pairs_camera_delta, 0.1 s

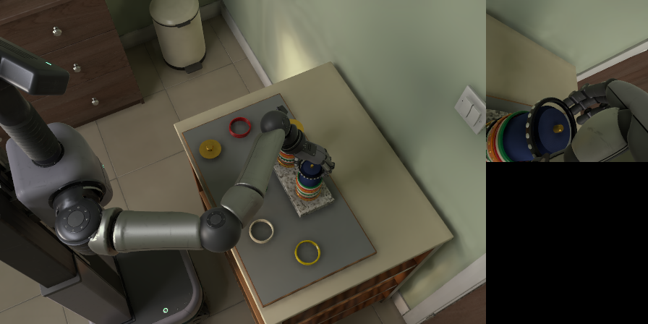R 180 9 1267, 5 51 86, 98 15 -15, 65, tips 12 0 105, 18 78 105, 4 78 105, -10 73 102. Base. Camera 2117, -5 -47 -88

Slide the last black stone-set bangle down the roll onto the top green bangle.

position x=+2 y=+15 z=+28 grip=-14 thumb thumb_x=+0 thumb_y=+7 thumb_z=+0 index index_x=+0 index_y=-5 index_z=+0 middle middle_x=+0 middle_y=-1 middle_z=+0 ring ring_x=+0 ring_y=+0 ring_z=+0 | base forward=+0 left=+0 turn_left=+0.0
